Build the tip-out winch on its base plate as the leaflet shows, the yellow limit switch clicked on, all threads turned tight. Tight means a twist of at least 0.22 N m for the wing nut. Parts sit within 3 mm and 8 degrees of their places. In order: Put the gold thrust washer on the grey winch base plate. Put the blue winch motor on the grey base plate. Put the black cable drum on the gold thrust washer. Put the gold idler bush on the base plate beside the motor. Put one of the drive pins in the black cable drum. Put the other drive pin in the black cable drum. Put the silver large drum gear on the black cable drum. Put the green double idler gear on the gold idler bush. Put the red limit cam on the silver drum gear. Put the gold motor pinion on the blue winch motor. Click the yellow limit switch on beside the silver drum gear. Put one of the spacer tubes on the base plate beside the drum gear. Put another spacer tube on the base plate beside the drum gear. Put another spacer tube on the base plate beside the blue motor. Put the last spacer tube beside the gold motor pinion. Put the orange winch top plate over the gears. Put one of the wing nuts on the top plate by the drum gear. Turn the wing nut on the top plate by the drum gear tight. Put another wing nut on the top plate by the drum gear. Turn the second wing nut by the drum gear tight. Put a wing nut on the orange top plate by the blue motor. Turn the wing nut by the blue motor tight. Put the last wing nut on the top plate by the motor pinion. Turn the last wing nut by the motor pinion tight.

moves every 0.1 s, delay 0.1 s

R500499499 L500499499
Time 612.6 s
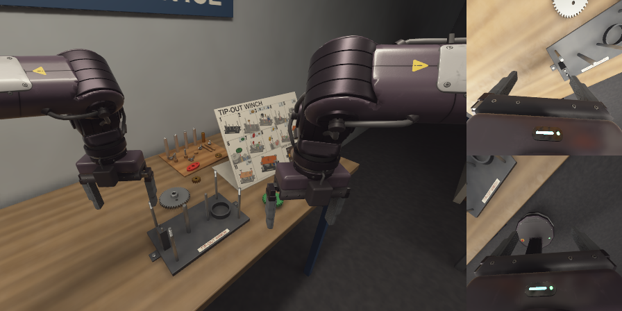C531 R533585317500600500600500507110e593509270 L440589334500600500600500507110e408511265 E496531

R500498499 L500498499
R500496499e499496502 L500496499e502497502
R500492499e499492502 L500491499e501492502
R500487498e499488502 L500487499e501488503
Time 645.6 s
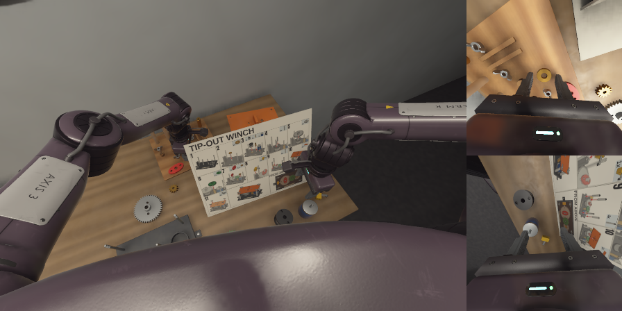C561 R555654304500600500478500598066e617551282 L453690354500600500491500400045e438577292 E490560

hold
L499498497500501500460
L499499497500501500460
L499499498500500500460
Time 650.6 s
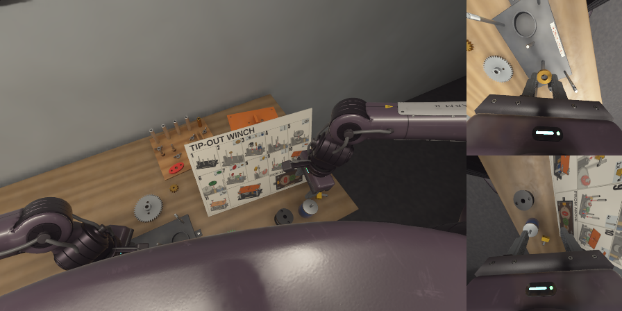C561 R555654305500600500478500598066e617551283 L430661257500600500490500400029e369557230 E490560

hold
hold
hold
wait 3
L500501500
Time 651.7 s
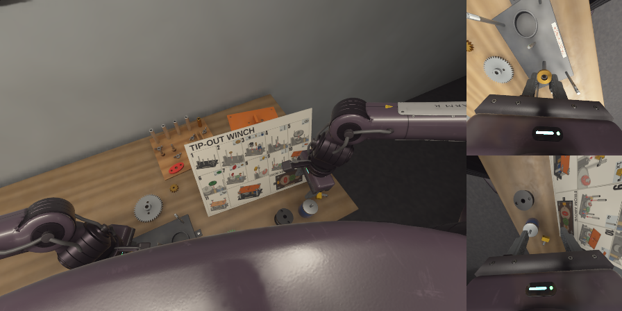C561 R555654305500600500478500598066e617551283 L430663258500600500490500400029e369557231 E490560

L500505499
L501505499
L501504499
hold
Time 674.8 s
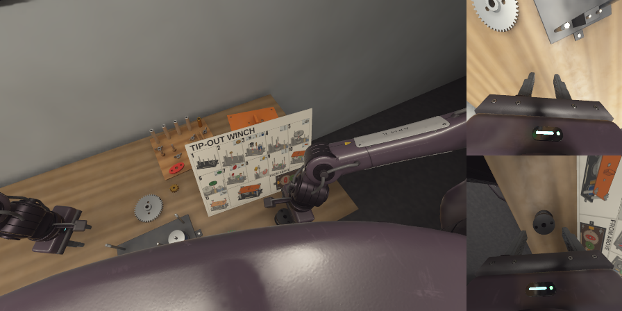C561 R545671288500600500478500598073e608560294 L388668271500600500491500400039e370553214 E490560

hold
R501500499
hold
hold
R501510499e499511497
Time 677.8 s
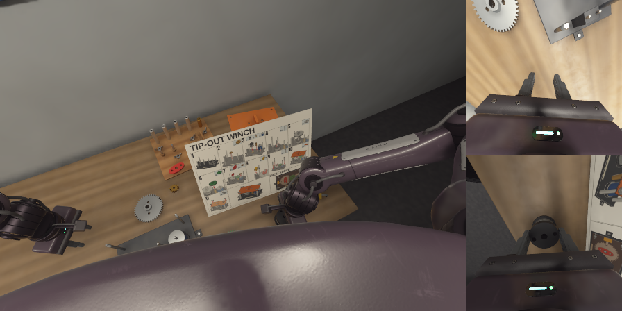C561 R545686288501600500478500598058e605570294 L388668271500600500490500400039e369553214 E490560

R492478498500502500500
R478468499501506500500
R465462498500509500500
R456463498500511500500e463498529
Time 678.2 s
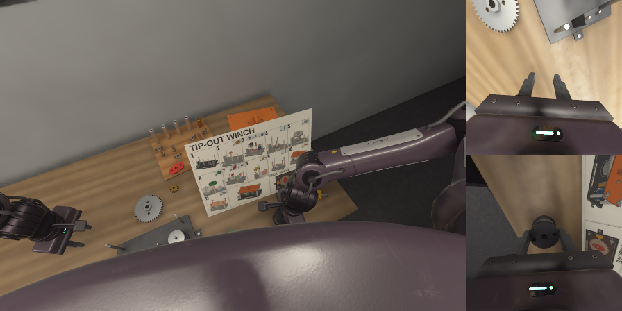C561 R542680287501600500481500598058e604569296 L388668271500600500490500400039e369553214 E490560

R450467498500513500500e452499532
R447470498500514500500e443496531
R446472497500514501500e436483529
R445475497501515501500e432474525
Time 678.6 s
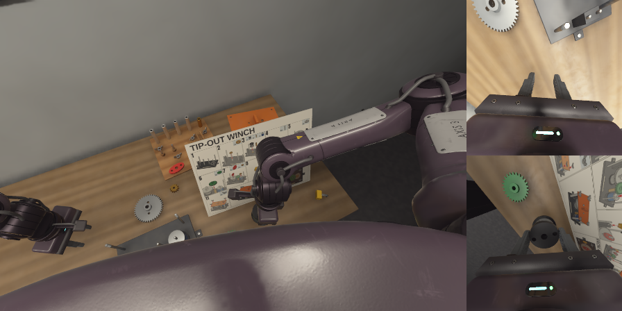C561 R523665287501600500499500600058e584568309 L388668271500600500490500400039e369553214 E490560

R446477496500515500500e432470517
R447478496500515500500e436471508
R449479497500514501500e447479501
R456482497500512501500e456482497
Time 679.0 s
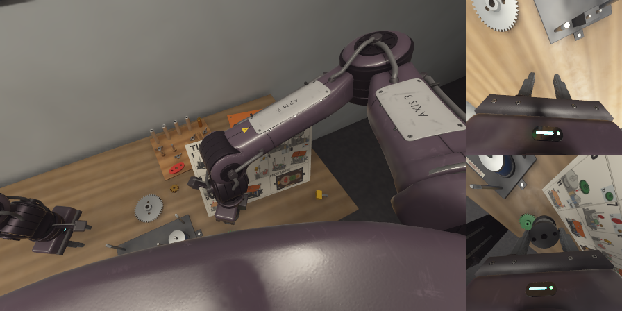C561 R496654286501600500524500597058e555556317 L388668271500600500491500400039e370553214 E490560

R465486498500510501500e465486496
R475490499501507501500e476493496
R485494499500504500500e484500497
R493496499500502500500e492500498
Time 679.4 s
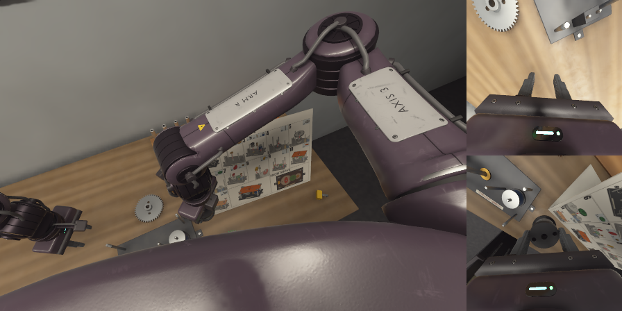C561 R479648285500600500538500592058e540551315 L388668271500600500491500400039e370553214 E490560

Re497498500
hold
hold
hold
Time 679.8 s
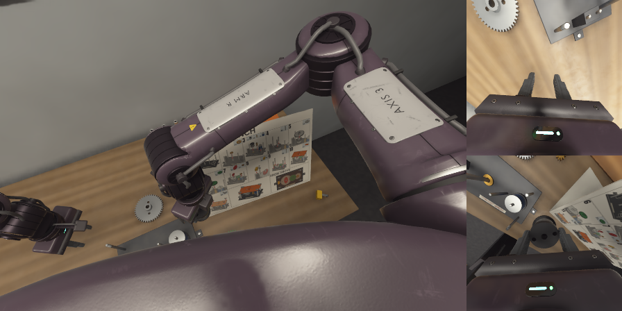C561 R477647285501600500540500592058e538550315 L388668271500600500490500400039e370553214 E490560

B501500507
B502500519
B502501533
B503501544
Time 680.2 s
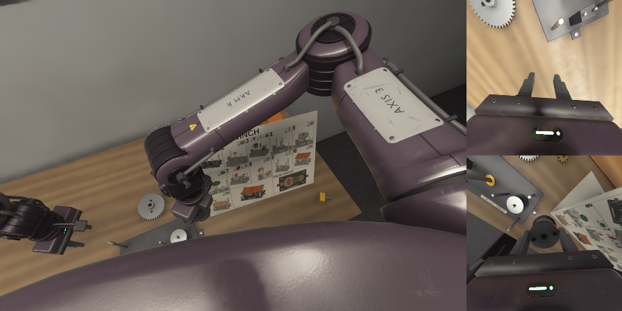C561 R477647285500600500540500592058e539550314 L388668271500600500490500400039e370553215 E490560

B505501554
B505501563
B505501570
B506501573
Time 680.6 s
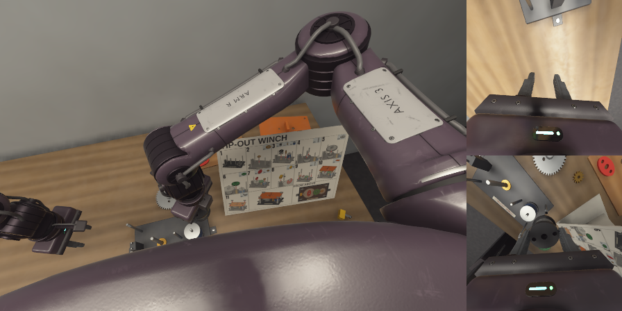C561 R477647285501600500540500592058e538550315 L388668271500600500491500400039e370553214 E490560

B506501574
B506502573
B506502569
B505501562
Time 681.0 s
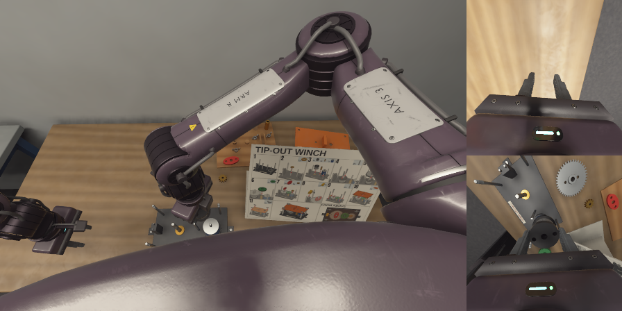C561 R477647285500600500540500592058e538550315 L388668271500600500491500400039e370553214 E490560

B504501553
B503501543
B502500531
B501500518
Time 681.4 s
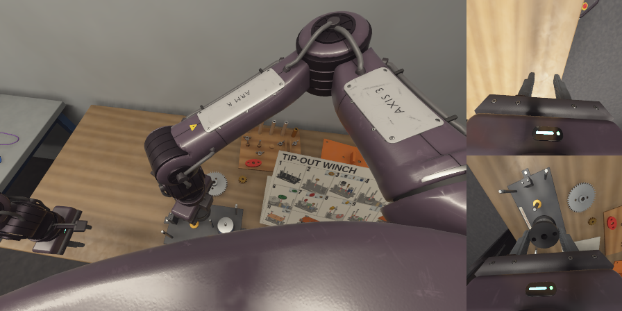C561 R477647285501600500540500592058e539550314 L389668271500600500491500400039e371553215 E490560

hold
hold
hold
hold
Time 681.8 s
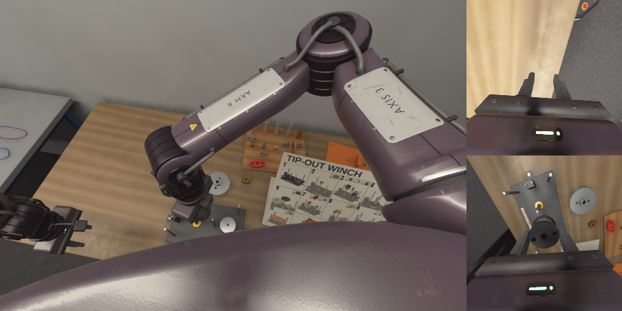C561 R477647285500600500540500592058e538550315 L388668271500600500491500400039e370553214 E490560

hold
R488505497
R477512496
R480515496
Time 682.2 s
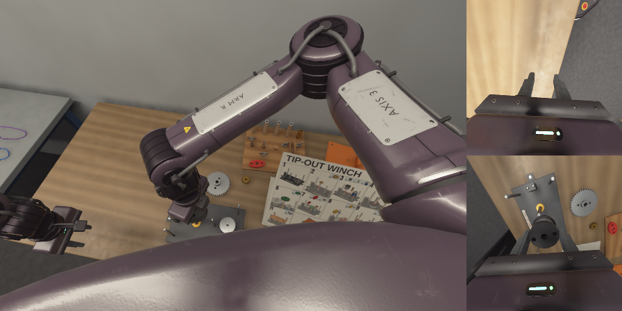C561 R473650285501600500540500592058e535551314 L388668271500600500490500400039e370553214 E490560

R489515498500499501500
R497510499
R502504499
R503501499
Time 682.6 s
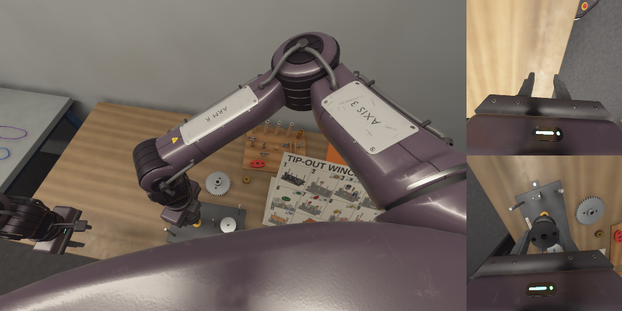C561 R469656284500600500539500592058e530556312 L389668271500600500491500400039e371553214 E490560

hold
hold
hold
hold
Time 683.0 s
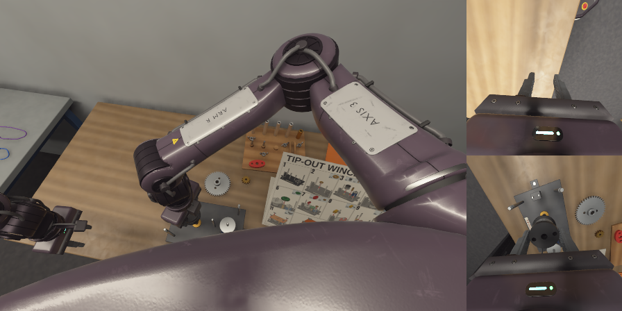C561 R469656284500600500539500592058e530556312 L388668271500600500490500400039e370553214 E490560

hold
hold
hold
hold
hold
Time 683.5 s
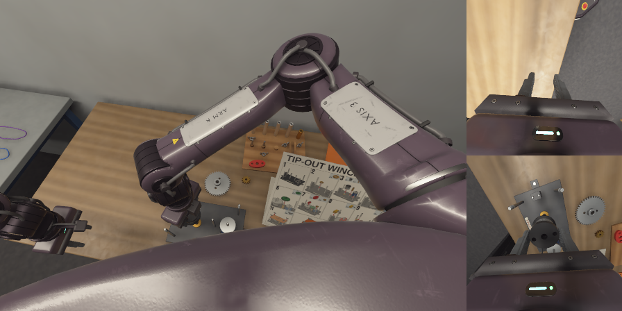C561 R469656284500600500539500592058e530556312 L388668271500600500490500400039e370553214 E490560

R501499499
R501500499
R502501499501500500500
R502502499
R501502499
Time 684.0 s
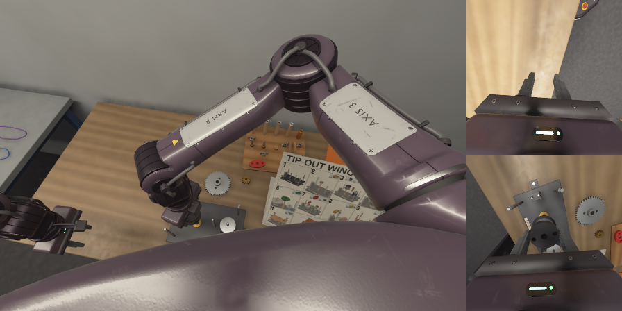C561 R469657284500600501539499592058e530557312 L388668271500600500491500400039e370553214 E490560

R501502499
R501502499
R501501499
R501500499
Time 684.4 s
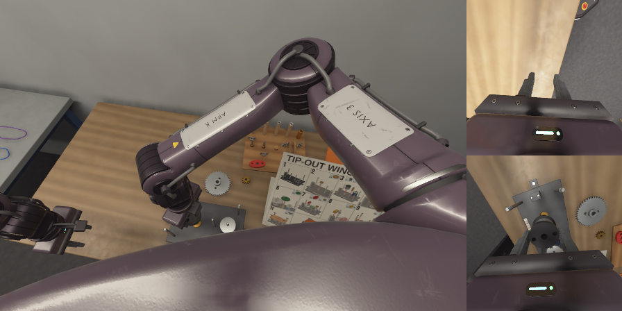C561 R469659284500600501539499592058e529558312 L388668271500600500490500400039e370553214 E490560

hold
hold
hold
R502508499
R502519499
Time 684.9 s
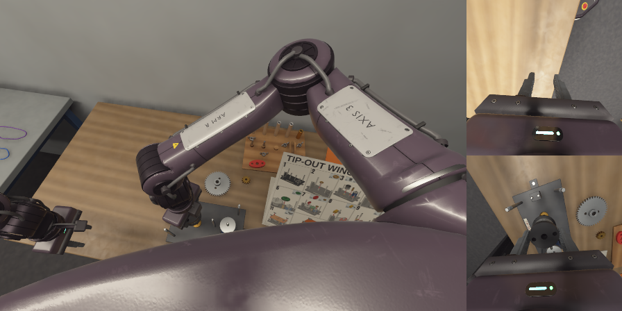C561 R469659284500600501539499592058e529558312 L388668271500600500490500400039e370553214 E490560

R501526499e492512495
R501528499
R501528499
R501526499e502527494
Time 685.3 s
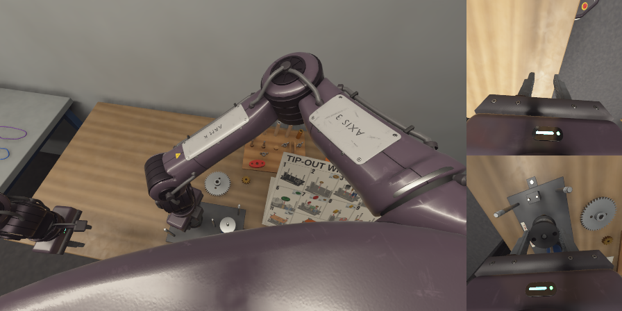C561 R469670284500600501539499592058e527564310 L388668271500600500490500400039e370553214 E490560

R502521499
R502516499500500500510
R501508499500500500507
hold
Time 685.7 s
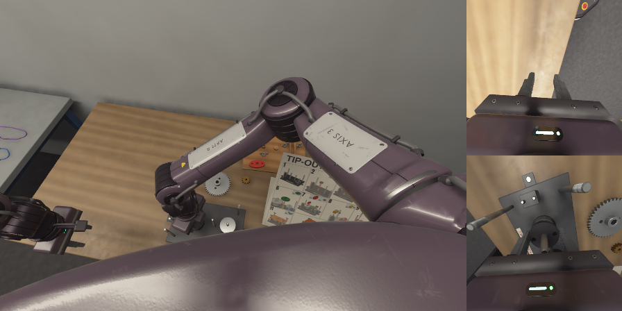C561 R469681284500600500539499592058e527573308 L388668271500600500491500400039e370553214 E490560

hold
hold
hold
hold
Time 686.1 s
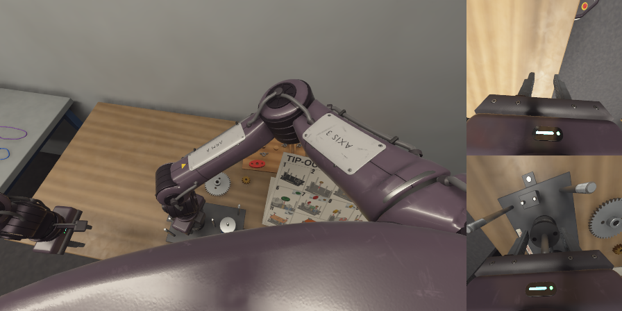C561 R469681284500600500539500592065e527573308 L388668271500600500491500400039e370553214 E490560

hold
R501487500
R501472500
R502458500
R504451500500501500500
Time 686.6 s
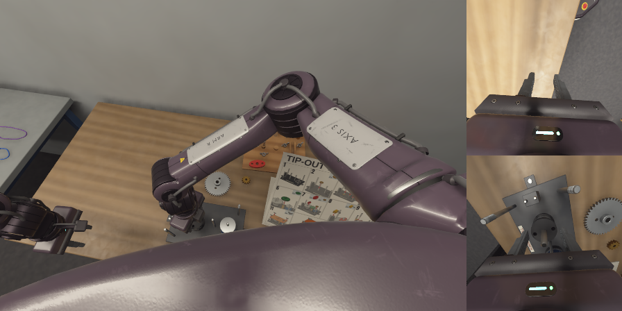C561 R469673284500600500539500592065e528570309 L388669271500600500490500400039e370553214 E490560

R513453509500505500500e518472512
R524459520500509500497
R536468530500513500500
R544478537499515499500e548480510
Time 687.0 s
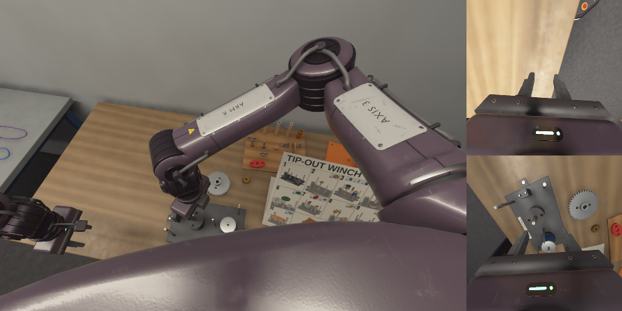C561 R476654291500600501548499588065e538559314 L389668271500600500491500400039e370553214 E490560

R548485540499517500500e550479506
R548489540500518500485
R548493540500518500500
R548496540500517499493
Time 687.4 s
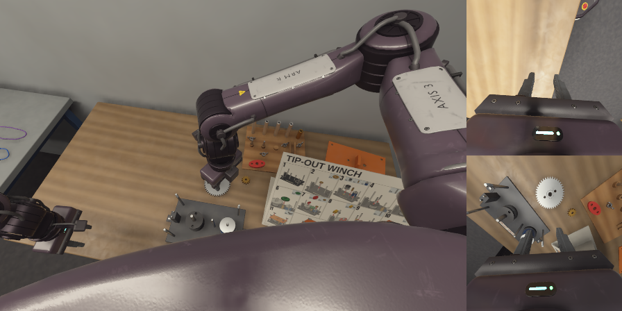C561 R496648308500600500569500572049e561551317 L388668271500600500490500400039e370553214 E490560

R548498540500517499500
R548500541500518500493e540495489
R549502541500518500500
R548503541501517500497
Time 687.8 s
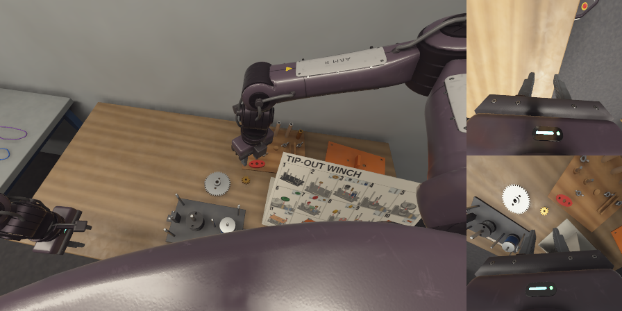C561 R517648327500600500586500551035e581550312 L388669271500600500490500400039e370554214 E490560

R548505541501517500500
R548505541500518500500
R548507540500518500500e512502493
R547508540500517500500e506502497
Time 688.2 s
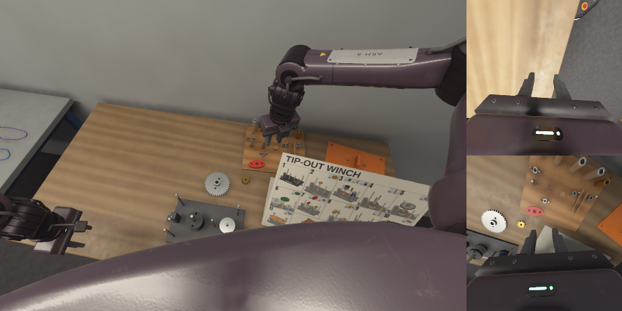C561 R537650345500600500597500526032e592550307 L388669271500600500490500400039e369553214 E490560

R547509541501517500500e502505500
R547511540501517499500e495507502
R545515538501517500500
R543518537501516500500
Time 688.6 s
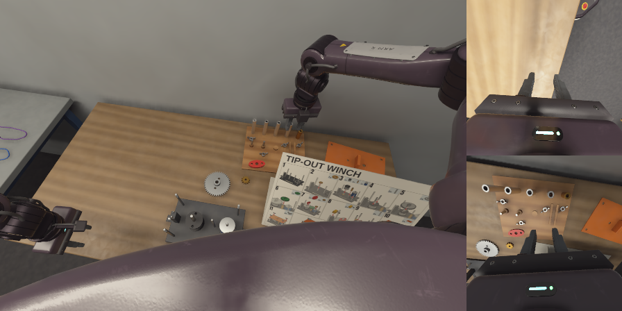C561 R556654361500600500600500503032e594552306 L388668271500600500491500400039e369553214 E490560

R537520531500513500500
R527520523500510500500
R515518512501506499500
R506515504
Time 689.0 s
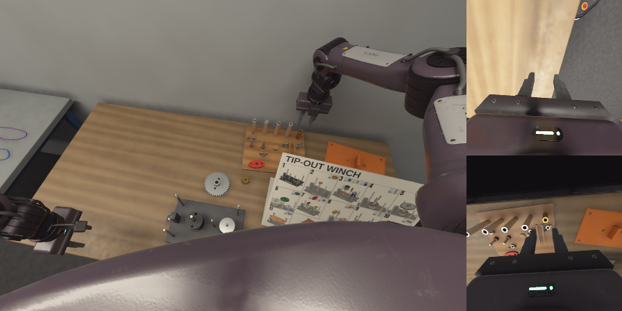C561 R572664375500600499598500482032e586560309 L388669270500600500490500400039e369553213 E490560

R502510500501501500500
R501505499
R500502499
R500501499
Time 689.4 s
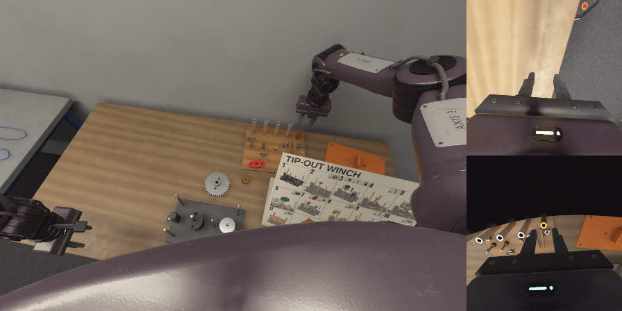C561 R573668376500600500598500480032e583563310 L388669270500600500490500400039e369553214 E490560

hold
hold
hold
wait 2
R500498497
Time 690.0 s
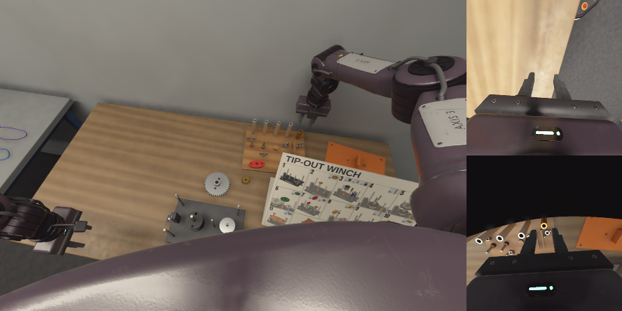C561 R573669376500600500598500480032e583564310 L388669270500600500490500400039e369553214 E490560

hold
hold
hold
R501510498
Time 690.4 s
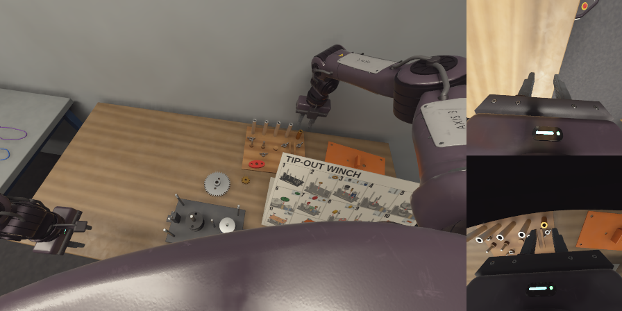C561 R573668376500600500598500480032e583563310 L388669270500600500490500400039e369553214 E490560

R500520497
R500527497
R500528498e477521504
R500523498e479519503
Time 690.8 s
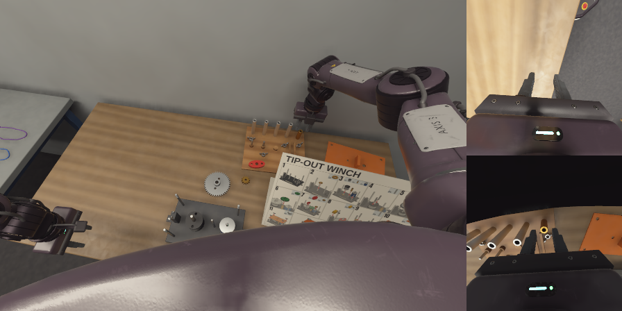C561 R573678376500600500598500480032e579569310 L388669270500600500490500400039e369553214 E490560

R500514498
R501507497500500500500
hold
R500499498
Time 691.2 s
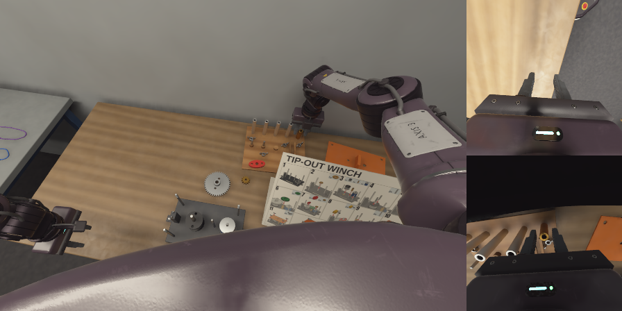C561 R573683376500600500598500480032e574574310 L388668270500600500490500400039e370553213 E490560

R501499498500500500468
hold
hold
hold
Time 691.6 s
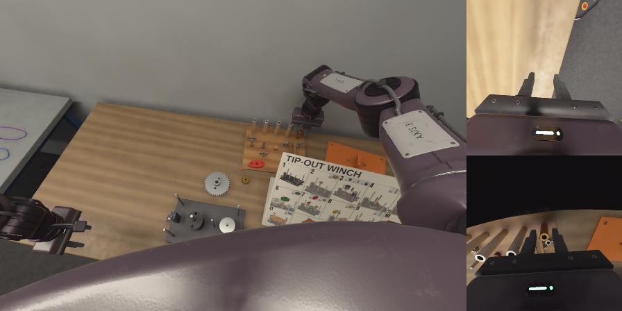C561 R573683376500600500598500480032e573574311 L388668270500600500491500400039e370553213 E490560

hold
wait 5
R501499497
hold
hold
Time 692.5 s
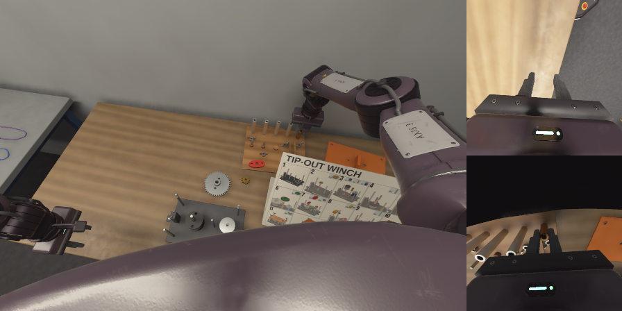C561 R573683376500600500598500480017e573574310 L388668270500600500490500400039e370553213 E490560

R501486497
R501470497
R500454498
R499446497
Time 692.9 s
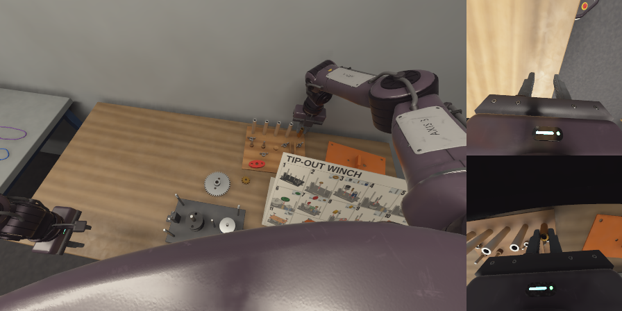C561 R573677375500600500598500480017e579569310 L388668270500600500490500400039e370553213 E490560

R493449493500498500500e519467497
R485458487500495500500
R470467477499491500500
R457474468499488500500
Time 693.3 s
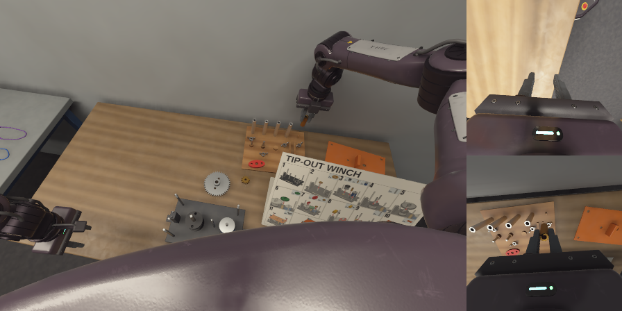C561 R569656373500600501599500484017e590555308 L388668270500600500491500400039e369553213 E490560

R451482461500486500500
R450487458500484500500e500491500 Le500501503
R451490456499484500500e495493504
R452493456499484500500e490496506
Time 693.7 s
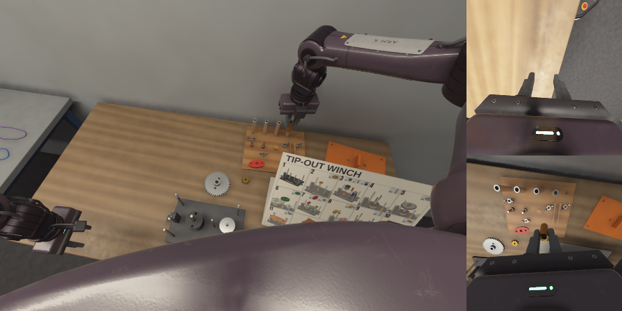C561 R549648357501600501600499505017e594549306 L388668270500600500490500400039e369553213 E490560

R452496454499484501500e487499507
R453497453499484501500e482500509
R455498452500484500500e477500511
R457499450500484500500
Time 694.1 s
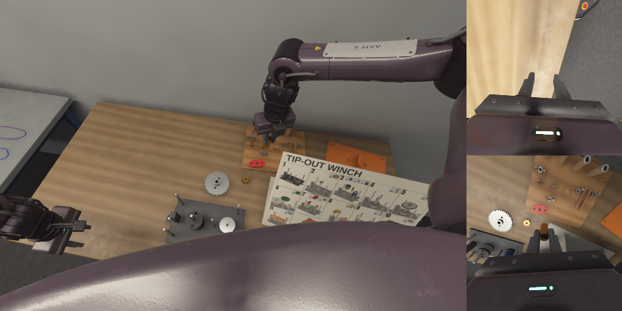C561 R527645338500600500596500529017e589548308 L388668271500600500490500400039e370553213 E490560

R458501449500484500500
R459502448500484501500
R461503447499484501500
R463504447499484500500e454507509
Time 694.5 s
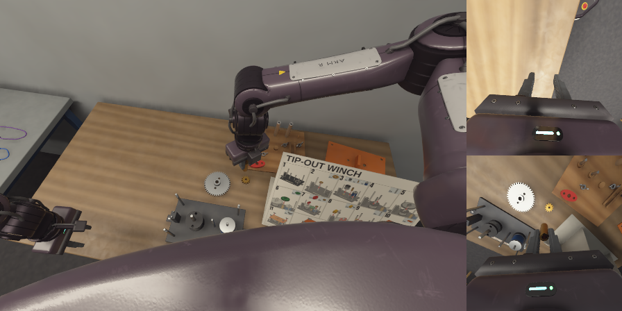C561 R508646316501600501586499552017e576550314 L388668271500600500491500400039e370553214 E490560

R464505446500484500500e451505507
R466507446500485500500
R472509452500487500500
R478510461500489501500
